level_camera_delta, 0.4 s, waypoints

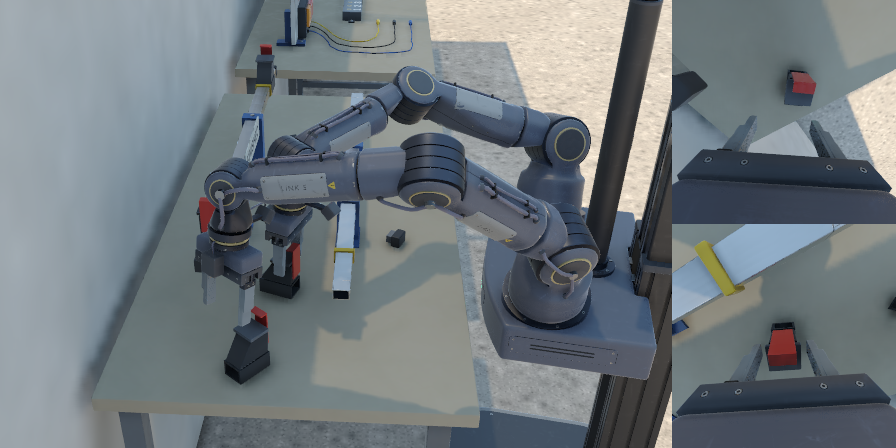R -88 892 1290, -6 100 3, -39 0 -92, 63. L -178 834 1067, -9 99 -11, 75 0 -66, 75. Base. Camera 971, 0 53 85, 100 -1 0

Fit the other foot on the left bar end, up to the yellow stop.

R501526500497500493500 L530500498501502500500 B500500500
